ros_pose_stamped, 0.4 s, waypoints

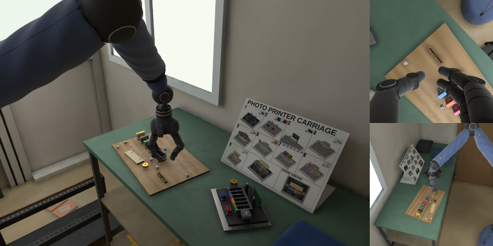R 169 -911 98, -1 -1 -100, 61 79 -1, 27, tips 0 -25 176, 15 25 178, -15 24 178. Base. Camera -691 -567 736, 79 -39 -47, -45 -89 -1
pose: {position: {x: 0.1689, y: -0.9115, z: 0.0984}, orientation: {x: -0.324, y: -0.946, z: 0.006, w: 0.002}}
gripper: {position: 0.0268}
thumb: {thumb_x: 0.0000, thumb_y: -0.0250, thumb_z: 0.1764}
index: {index_x: 0.0152, index_y: 0.0247, index_z: 0.1779}
middle: {middle_x: -0.0152, middle_y: 0.0238, middle_z: 0.1781}
base: {forward: 0.0000, left: 0.0000, turn_left: 0.000}

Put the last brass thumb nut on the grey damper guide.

pose: {position: {x: 0.2047, y: -0.8847, z: 0.0884}, orientation: {x: -0.060, y: -0.998, z: 0.003, w: -0.001}}
gripper: {position: 0.0276}
thumb: {thumb_x: 0.0000, thumb_y: -0.0251, thumb_z: 0.1764}
index: {index_x: 0.0152, index_y: 0.0248, index_z: 0.1787}
middle: {middle_x: -0.0152, middle_y: 0.0245, middle_z: 0.1778}
base: {forward: -0.0001, left: 0.0000, turn_left: 0.000}
